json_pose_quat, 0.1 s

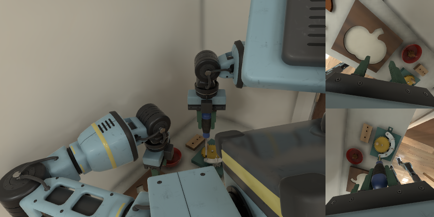R 487 96 198, 1 0 -100, -29 -96 0, 29. L 403 268 118, 9 0 -100, 90 -42 9, 54. Base. Camera -118 282 695, 83 -7 -56, -15 -98 -9
{"right": {"position": [0.487, 0.096, 0.198], "rotation": [0.001, 0.989, -0.145, 0.004], "gripper": 0.029}, "left": {"position": [0.403, 0.268, 0.118], "rotation": [0.026, 0.842, 0.538, 0.039], "gripper": 0.054}, "base": [0.000, 0.000, 0.000]}

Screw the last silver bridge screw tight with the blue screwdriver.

{"right": {"position": [0.486, 0.095, 0.198], "rotation": [0.000, 0.994, 0.107, 0.004], "gripper": 0.000}}
